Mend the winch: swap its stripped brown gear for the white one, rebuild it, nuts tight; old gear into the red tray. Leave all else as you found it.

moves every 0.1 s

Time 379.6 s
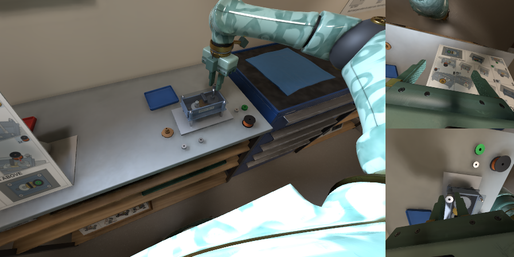C555 R514593359499600500575500433025e577538323 L387549270500600499406500465110e362515206 E479555

R500500500501440499500e499508500
R500500500501440499500
R500499499500440500500
R500500499500440500500
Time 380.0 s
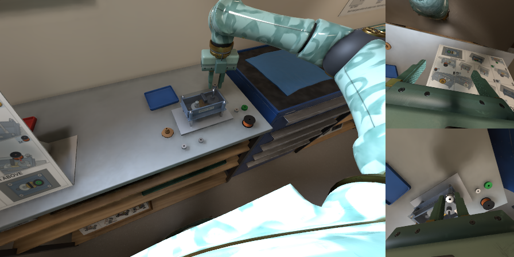C555 R514593359500600500599500516025e576543323 L387549271500600499406500465110e362515206 E479555

R500500500500440500500
R500500500501440500500
R500499499501440500500
R501499499500440500500
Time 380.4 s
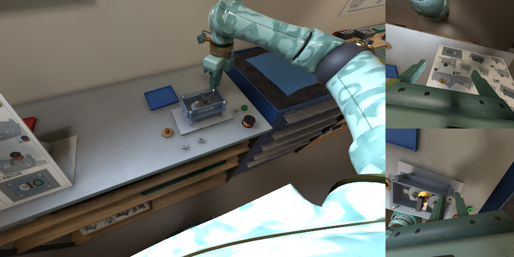C555 R513593359500600501559500581025e576548323 L387549270500600499406500465110e362515206 E479555

R500500500500444499500
R500500500500465500500
R500500499500487500500
hold
